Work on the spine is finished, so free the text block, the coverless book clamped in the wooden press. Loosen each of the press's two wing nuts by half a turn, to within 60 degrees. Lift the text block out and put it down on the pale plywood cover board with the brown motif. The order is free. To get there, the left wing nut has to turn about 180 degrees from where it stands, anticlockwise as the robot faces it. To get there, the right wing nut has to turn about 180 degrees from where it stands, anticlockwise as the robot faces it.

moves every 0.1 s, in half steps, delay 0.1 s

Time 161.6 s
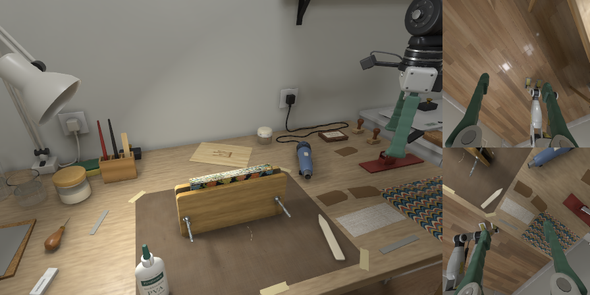C529 R597571382500600500548500588124e665468372 L457550194500600500547500588124e497456134

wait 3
R501502503499502502500
R501504503498502503500
R501504503498502503500
R499504504499502504500
R499506504498504506500
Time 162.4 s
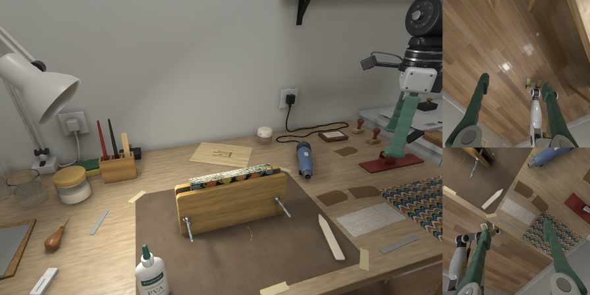C529 R597572382498600499549502587124e667469373 L457550194500600500548500588124e497456134

R499508504495504507500
R499512504495504507500
R497514505494504508500
R493514503496504509500e523540509
R492514502496504509500e523542509
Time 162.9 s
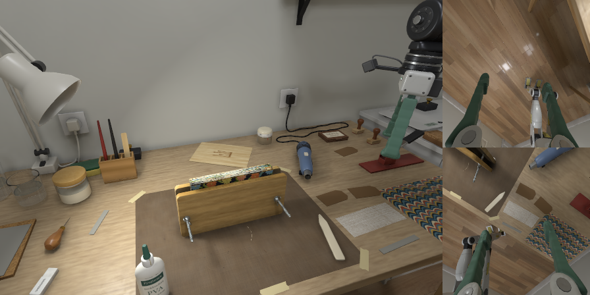C529 R596575383490599495552510585124e674478374 L457550194500600500548500588124e497456134

R490518500493504510500e520544509
R487520501492504511500e518548510
R484522499492502511500e518550510
R479524495492502511500e509552511
R473524493492500511500e508556513
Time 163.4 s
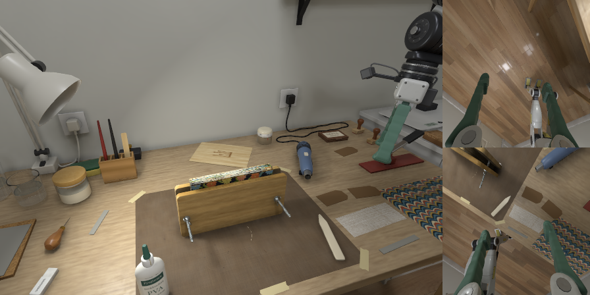C529 R593580383480597488553520583124e678488376 L457550194500600500548500588124e497456134

R470524491492500511500e503560514
R466524489492498511500e500562514
R461524485492496511500e494562515
R455524481492496511500e487556515
R449524479492494511500e479556517
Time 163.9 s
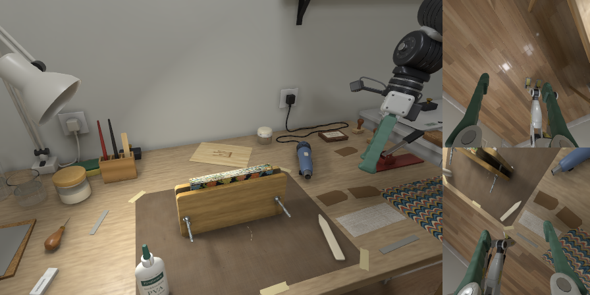C529 R584586380470593480548533581124e678504380 L457550194500600500548500588124e497456134

R446522477492492511500e471556517
R442518474492490511500e469554517
R442516472493490510500e464550517
R438514469496488509500e457542516
R435508467496486509500e454538514
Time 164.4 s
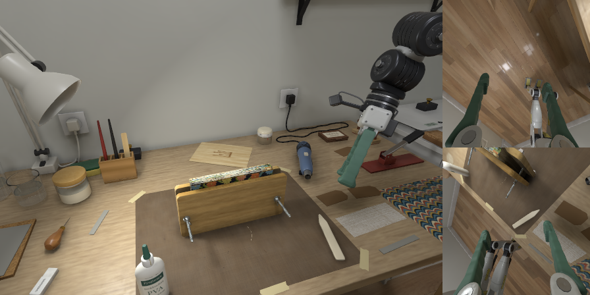C529 R569592373464588471538543582124e670520385 L457550194500600500548500588124e497456134

R435506464496486509500e448532515
R435506464499486509500e444528514
R435500464502484508500e436522514
R436498463501484506500e436516512
R439496462503484507500e437510510
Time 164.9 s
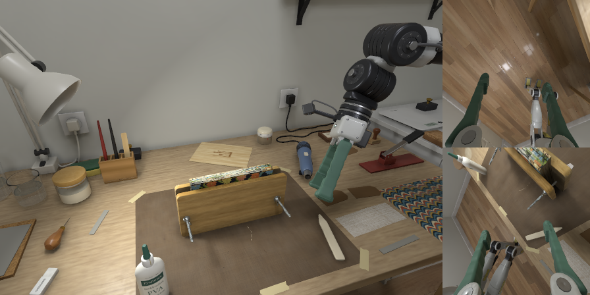C529 R549593362462585463521547586124e651529390 L457550194500600500548500588124e497456134

R442494464504484505500e438506508
R444492466505484506500e437500507
R447488468507484505500e438492505
R450488470507484505500e439488504
R453488472509484504500e443486502
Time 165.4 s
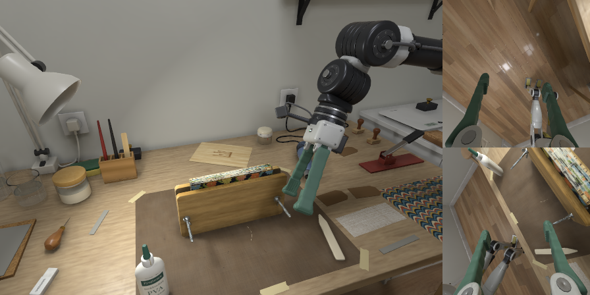C529 R534590353464585462505543590124e634528391 L457550194500600500548500588124e497456134

R458488473509484504500e444484500
R461486475510486502500e445480498
R463488479509488501500e446480497
R467488482509488501500e455480495
R473488483510488502500e462480495
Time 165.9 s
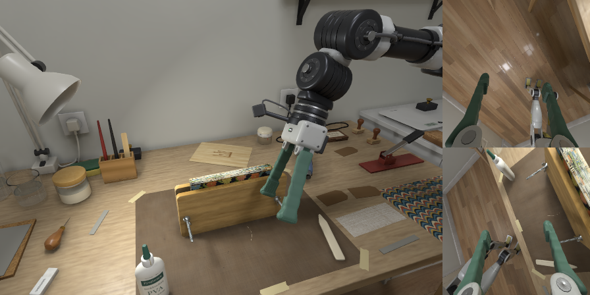C529 R524587347467587464493536593124e622524391 L457550194500600500548500588124e497456134

R475488487510490502500e465480495
R476488488509492501500e467480494
R478490490507492500500e470480494
R483492493507494500500e475484495
R487492494506494502500e481484496
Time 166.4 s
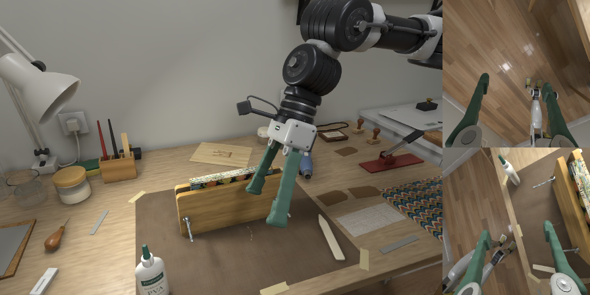C529 R518584344469590469484527595124e610518389 L457550194500600500548500588124e497456134

R489492495506496502500e488486496
R492496497504498501500e492490497
R494496498502498501500
hold
hold
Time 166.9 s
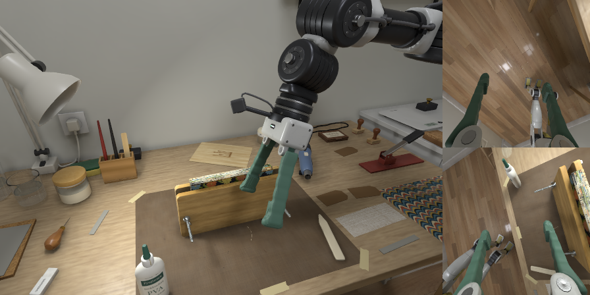C529 R516583343469590471481524595124e608516388 L457550194500600500548500588124e497456134

hold
R488512504507498497496e480488494
R470524508515498496487e459476486
R452538513522498496500e436466477
R441548518528496495479e421470467
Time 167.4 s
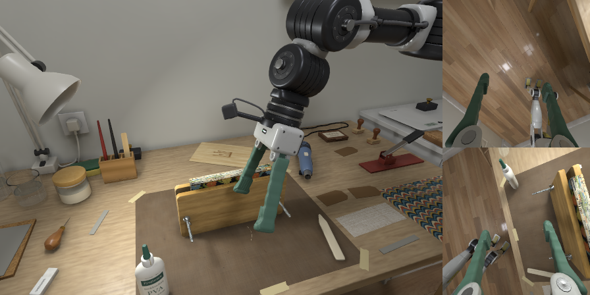C529 R510588345471593479480515597115e600511386 L457550194500600500548500588124e497456134

R436550519531496494500
R436552519533496494491
R436552519533496494500
R437550520532496496494
R450542516527496497500
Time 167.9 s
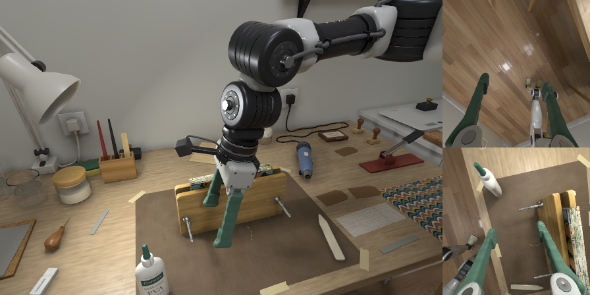C529 R494600349477597502476492597092e580510375 L457550194500600500548500588124e497456134

R463530511518498498500
R481514506510498500500
R494504501504500501500
hold
hold
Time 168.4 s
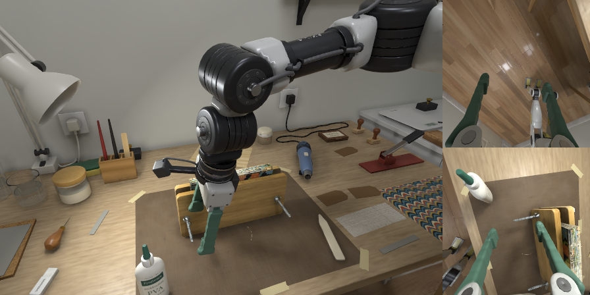C529 R488606351478597513474481595090e569512367 L457550194500600500548500588124e497456134

R493512503
R485522507500502500500
R482528509e481510485
R477528508
R475524505
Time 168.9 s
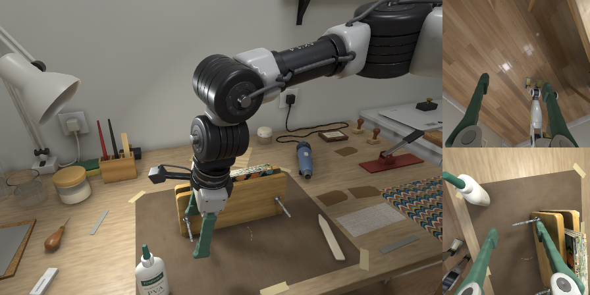C529 R485610353479597514475481595090e567514365 L457550194500600500548500588124e497456134

R473518496
R473512493
R474510492
R479510492
R485510494
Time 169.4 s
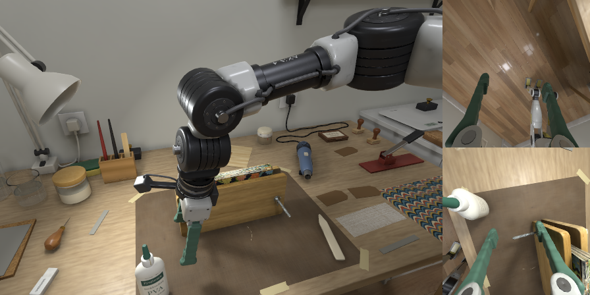C529 R477615352479597514475481595090e560517358 L457550194500600500548500588124e497456134

R490512498
R491516499
R497518501
R502516501
R502510501
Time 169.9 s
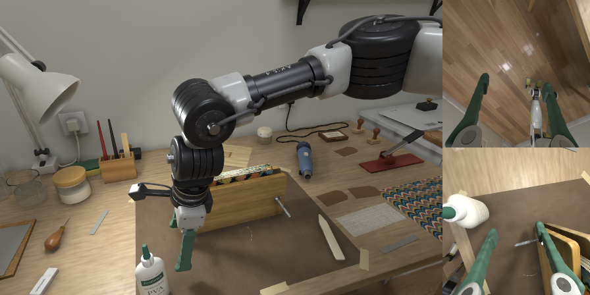C529 R476618351479597514475481595090e559519356 L457550194500600500548500588124e497456134

R501502498
R501492488
R504484481
R514474488
R527472499
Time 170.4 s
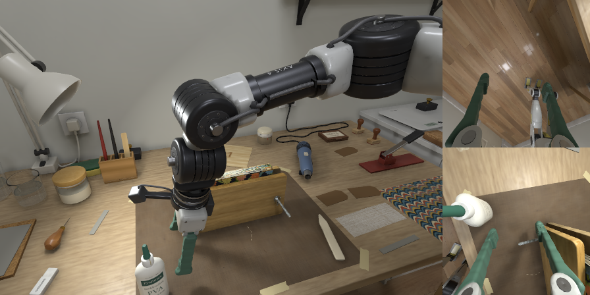C529 R477616349478597514475481595090e560518357 L457550194500600500548500588124e497456134

R548484511
R565504518e546494549
R553526525
R532536524
R509530518
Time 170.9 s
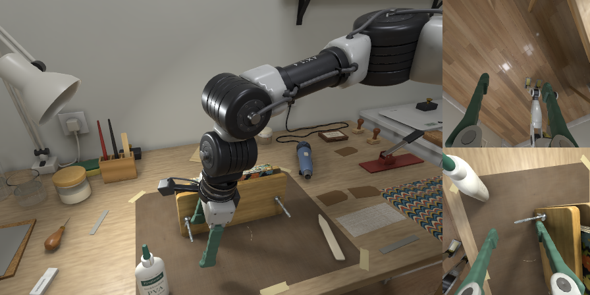C529 R489618353478597514475481595090e569519367 L457550194500600500547500588124e497456134

R496512512
R491494503
R488484499
R488484496
R490488498
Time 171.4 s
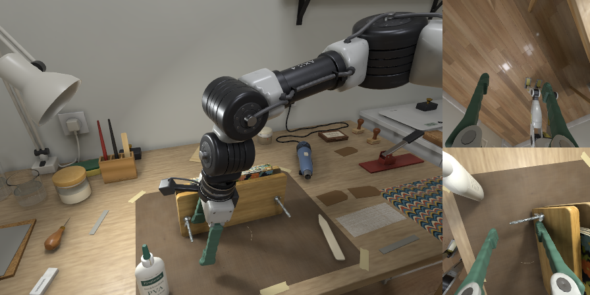C529 R487617355478597514475481595090e568518366 L457550194500600500548500588124e497456134

R490490498
R488492496
R485492494
R485494494
R488496496
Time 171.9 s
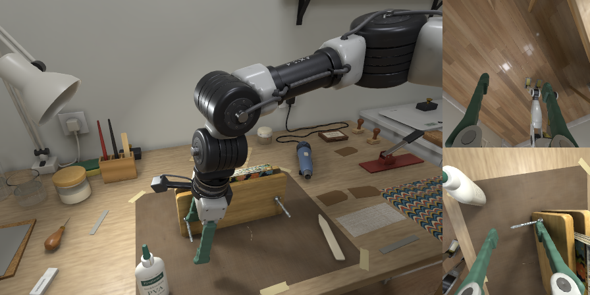C529 R484615354479597514475481595090e566518364 L457550194500600500548500588124e497456134

hold
hold
hold
R507494493
R517486485
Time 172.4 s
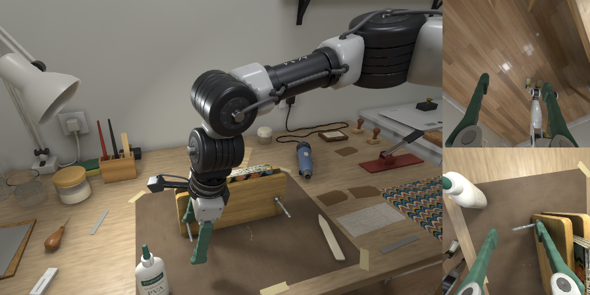C529 R484615353478597514475481595090e566517364 L457550194500600500548500588124e497456134

R542466492499500497500
R564452506499500494500e538462533
R584462522497500491500e550450540
R598482531495500489500e560458544
R603494535496500488500e565458543 Le501498498
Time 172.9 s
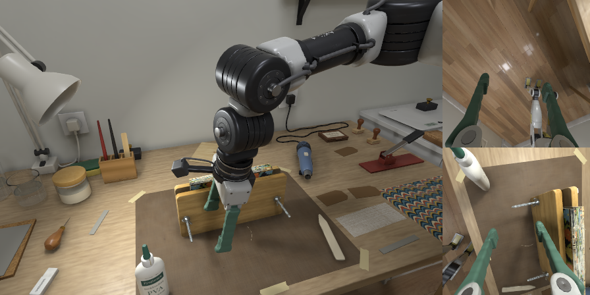C529 R499607355482598513474483595090e574510371 L457550194500600500548500588124e497456134

R604496533495500487500e566466538 Le501498498
R604494533495500487500e569478538
R605494534496500488500e573480536
R605494534496500488500e571470527
R599494532496500488500
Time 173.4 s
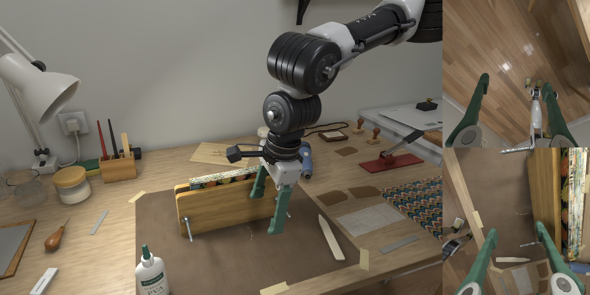C529 R527605364492599510473488596090e593502381 L457550194500600500548500588124e497456134

R581496524495500489500
R555494519496500492500
R531500512
R509500504
hold
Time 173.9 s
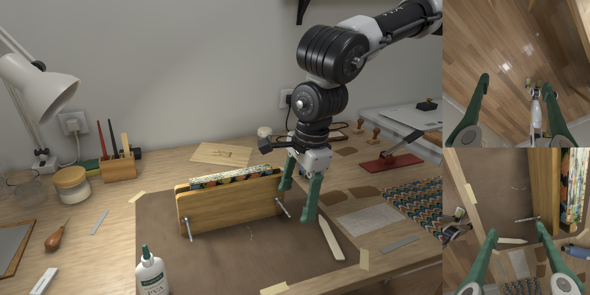C529 R543604369498600507472493596090e607500386 L457550194500600500548500588124e498457134

hold
R500500500
hold
R505508503
R514518507
R524528512
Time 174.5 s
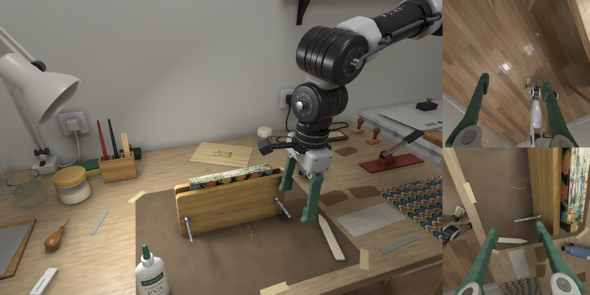C529 R544606369498600507472493596090e608501387 L457550194500600500548500588124e498457134

R527532514
R520536514
R508542510
R492530504
R482506497
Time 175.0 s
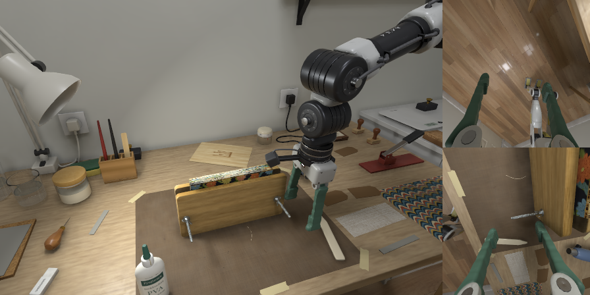C529 R547615372498600507472493596090e610506388 L457550194500600500548500588124e498457134

R477490494
R480488494
R480492494
R473496493
R470498491500498500500e469490488
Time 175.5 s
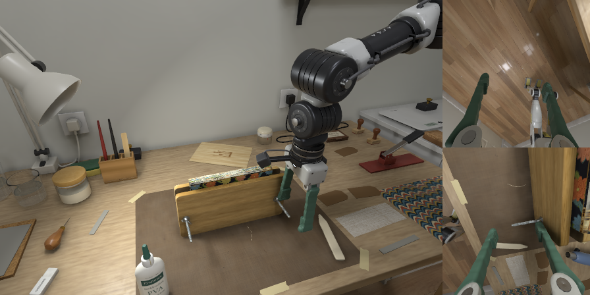C529 R542613371498600507472493596090e605506387 L457550194500600500548500588124e498457134

R470500491
R474502492
R482506495
R486506495
R488510496
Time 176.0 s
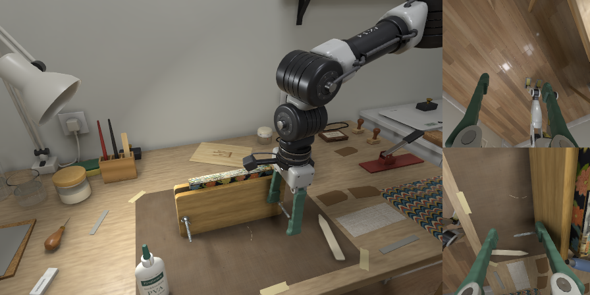C529 R536614369499600507472493596090e599505384 L457550194500600500548500588124e497456134

R491512499
R496514499
R500516500
R504516501
R506512502
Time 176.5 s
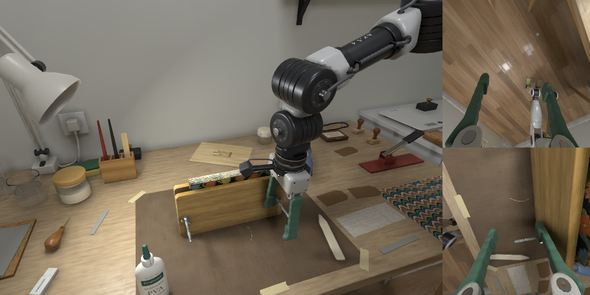C529 R534617368498600507472493596090e596507384 L457550194500600500548500588124e497456134

hold
hold
hold
R500494490
R501482481
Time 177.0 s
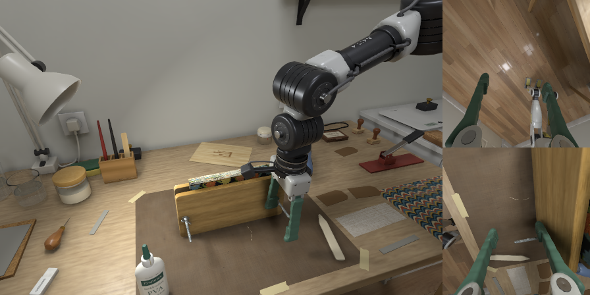C529 R535618368498600507472493596090e597508384 L457550194500600500548500588124e497456134

R500452483
R498426489500500500494e506450495
R488412499497500498500e501432488
R479412510493500495485e494438484
R465416519492500497500e486450481
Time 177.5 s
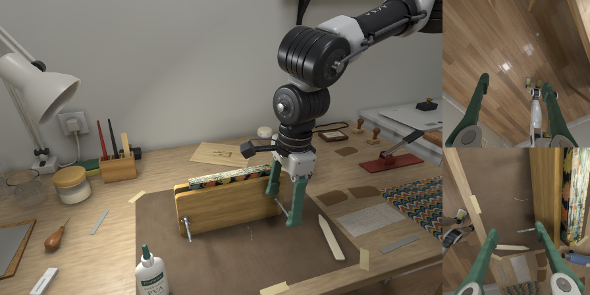C529 R533601366498600505471494596082e598498383 L457550194500600500548500588124e497456134

R456428528491500496490e478464480
R439448535e458476473
R429474543498500499491e441488466
R421490547
R421496547502500501496
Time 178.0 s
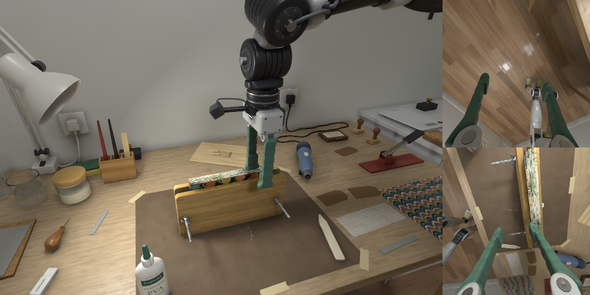C529 R518587375501600500471500596059e589489376 L457550194500600500548500588124e498456134

R435498540
R453500529
R477500516
R494500505
R499500502
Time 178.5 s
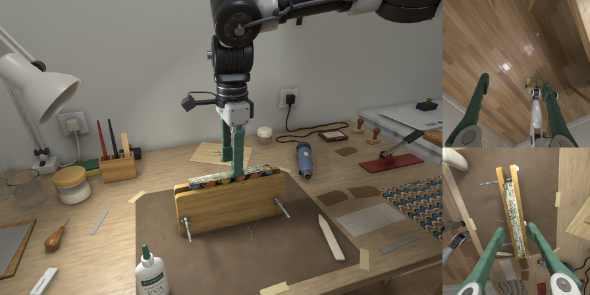C529 R505587383500600500471500596055e574492367 L457550194500600500548500588124e498457134

hold
R498504499500500500497
R498516499
R497528498500500500493
R498532499
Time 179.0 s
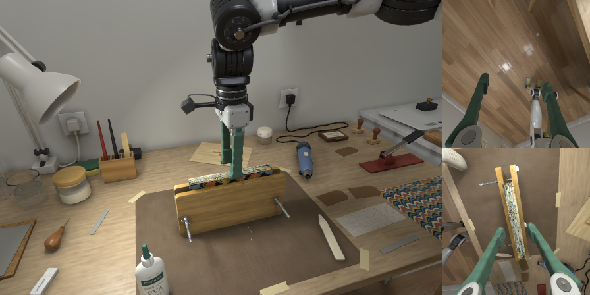C529 R505589383500600500471500596050e574493367 L457550194500600500548500588124e498457134

R500532500500500500497
R502526501
R499516502
hold
hold
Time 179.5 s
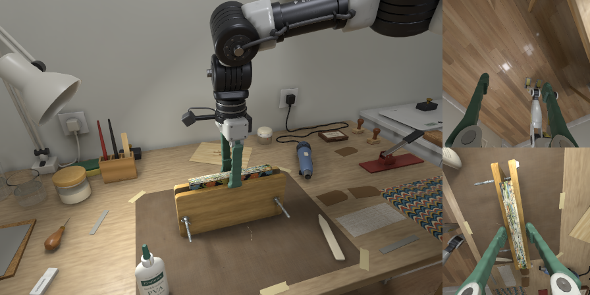C529 R505596383500600500471500596045e573497368 L457550194500600500548500588124e498457134

R501500498500500500460
R501500498500500500460
R500500500500500500462
hold
hold
